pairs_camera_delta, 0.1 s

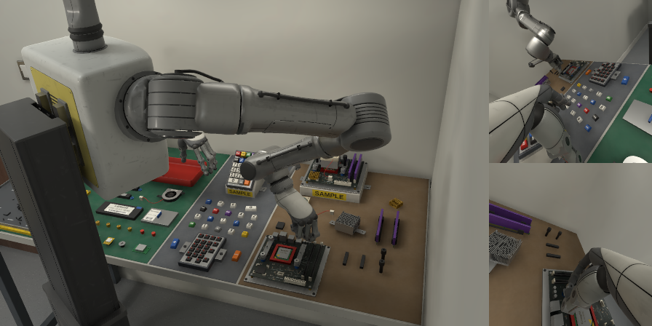R 163 205 1261, 9 86 50, 58 36 -73, 0, tips 18 40 122, 19 64 123, 7 48 68, -11 46 61. L -162 7 1484, 8 86 51, -76 -28 59, 104, tips 9 10 133, 25 -112 135, 7 -113 135, -11 -113 131. Base. Camera 880, -7 -86 -51

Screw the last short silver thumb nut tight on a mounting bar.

R: position x=-2 y=+8 z=-6 rotation rx=-1.1 ry=-7.4 rz=-4.0 grip=-1 thumb thumb_x=+0 thumb_y=+6 thumb_z=-2 index index_x=+1 index_y=-7 index_z=-3 middle middle_x=+0 middle_y=+0 middle_z=+0 ring ring_x=+0 ring_y=-1 ring_z=+1 | L: position x=+0 y=+0 z=+0 rotation rx=+0.0 ry=+0.0 rz=+0.1 | base forward=+0 left=+0 turn_left=+0.0
